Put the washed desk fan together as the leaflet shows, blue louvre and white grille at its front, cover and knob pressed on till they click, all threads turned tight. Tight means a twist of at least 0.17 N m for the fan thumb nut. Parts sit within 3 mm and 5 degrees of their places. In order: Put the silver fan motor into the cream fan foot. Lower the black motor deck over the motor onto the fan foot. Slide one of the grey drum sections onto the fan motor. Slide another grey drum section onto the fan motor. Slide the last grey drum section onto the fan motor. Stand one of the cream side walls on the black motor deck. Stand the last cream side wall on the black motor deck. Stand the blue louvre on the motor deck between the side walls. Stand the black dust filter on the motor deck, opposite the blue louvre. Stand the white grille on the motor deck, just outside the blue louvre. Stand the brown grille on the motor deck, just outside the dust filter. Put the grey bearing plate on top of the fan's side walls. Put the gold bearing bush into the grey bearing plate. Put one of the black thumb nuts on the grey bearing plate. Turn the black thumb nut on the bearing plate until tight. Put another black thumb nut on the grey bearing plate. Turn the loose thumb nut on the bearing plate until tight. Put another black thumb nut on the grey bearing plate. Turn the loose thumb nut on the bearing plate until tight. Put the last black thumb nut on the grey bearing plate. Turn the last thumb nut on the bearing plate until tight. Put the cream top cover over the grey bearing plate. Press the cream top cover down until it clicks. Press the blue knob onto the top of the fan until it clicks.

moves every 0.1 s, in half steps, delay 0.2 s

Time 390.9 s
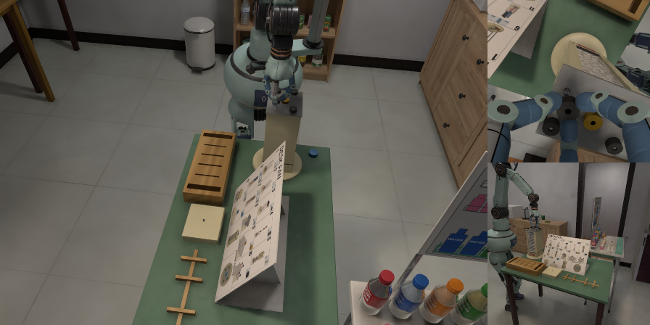C545 R529671496500600500525500597018t500484646i514509646m484510646e529554565

R498510496
R498512496498500501500
R499510498
R500510500
R500512500
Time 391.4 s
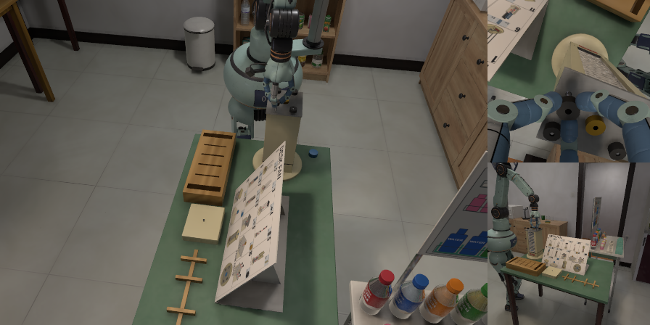C545 R529673496500600499525501597018t500484646i514509646m484510646e529555563

R499512498
R499510498
R500510500
R500510500
R500508500
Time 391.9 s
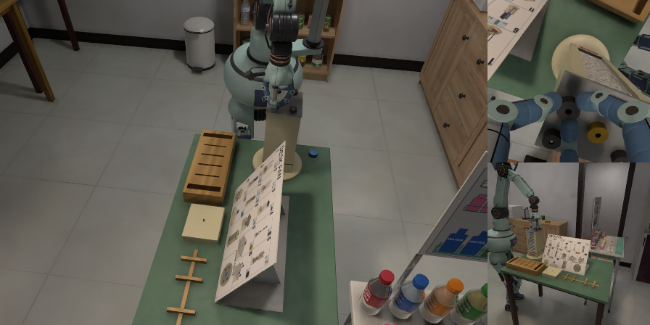C545 R529676496500600499525501597018t500484646i514509646m484510646e529555561

R500508500
hold
R500500500t500506497i492496496m511494495
Rm512493495
hold
hold
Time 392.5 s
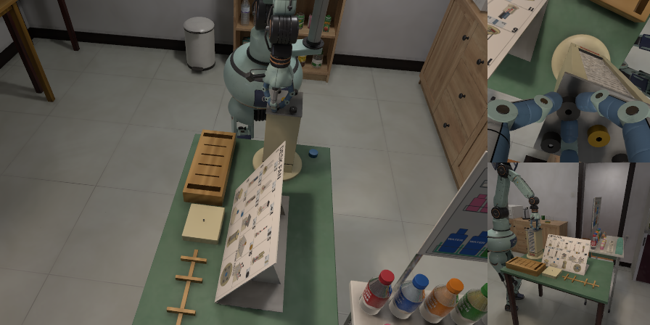C545 R529677496500600499525501597018t500484646i514509646m484510646e529556560

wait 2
R498500501499508498500t500508497i490496496m512493494
R498500501499544498500t500508496i490495495m513492493
R499502503499584498500t500505498i494498498m509494496
R499500503499602498500t500506497i493497496m510494495
R500500500502604499500t500508497i490496496m512492494
R500502500502604499500t500508496i490496495m514492493
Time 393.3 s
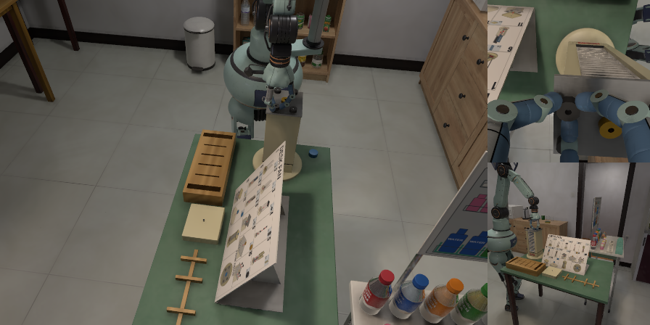C545 R529677496500600498571501570018t500484646i514508646m484510646e529555561

R500500500499604498500
R501500502499604498500m512492494
R500500500501604497500
R500500500501604497500
R500500500499606498500i489496495m513491493
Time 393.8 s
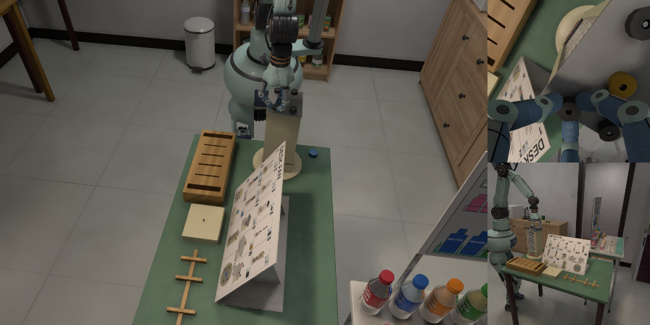C545 R529677496500600499598500480017t500485645i514509646m485511646e529555561

R502500499499604498500
R501500497501604497500
R499500498501604497500
R499500498501606497500
R499500498499606498500
